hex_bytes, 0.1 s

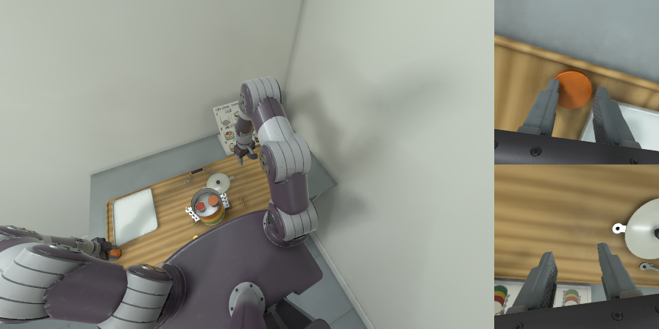R -11 730 490, 0 100 0, -77 0 -64, 49. L -604 858 66, -2 100 2, -52 -3 85, 41. Base. Camera 889, 0 85 53, 100 0 0

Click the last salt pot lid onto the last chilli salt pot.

8008008008008008007B7800800800800800800943800800800
